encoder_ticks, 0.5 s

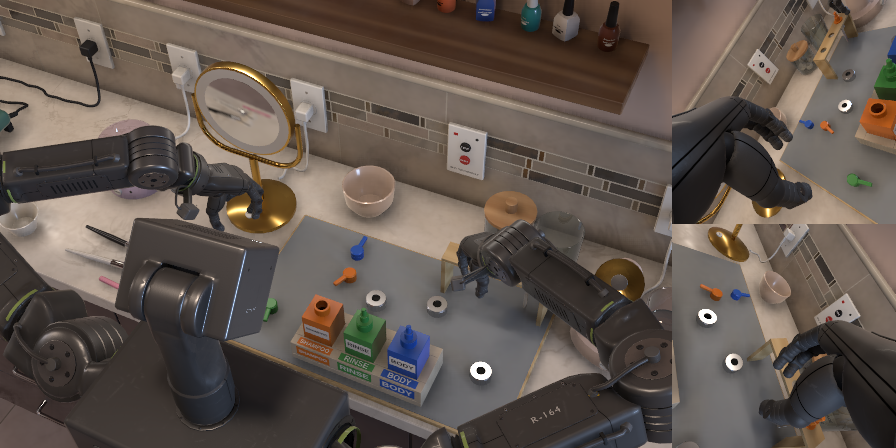R joints 111 49 -119 111 83 -37 24, 526 -133 1043, 1 1 -100, 74 67 1, 32, tips 13 17 105, 20 61 105, 5 61 105, -8 34 55, -18 32 49. L joints 134 75 -122 133 87 -58 30, 424 218 1129, 0 0 -100, -86 50 0, 44, tips 13 -11 105, 20 -67 106, 5 -67 105, -8 -34 56, -18 -33 49. Torso joints 776. Base. Camera -331 -415 2192, 57 34 -75, 46 -89 -6
3308,2610,692,3309,2992,1624,2321,32,13,17,105,20,61,105,5,61,105,-8,34,55,-18,32,49,3571,2903,660,3565,3039,1392,2390,44,13,-11,105,20,-67,106,5,-67,105,-8,-34,56,-18,-33,49,776,0,0,2048

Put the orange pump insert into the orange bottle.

3263,2547,685,3090,2981,1610,2413,32,13,17,105,20,62,105,6,62,105,-8,34,55,-18,32,50,3572,2904,660,3566,3040,1391,2390,44,13,-10,105,20,-67,106,5,-67,105,-8,-34,56,-18,-33,49,775,0,0,2048
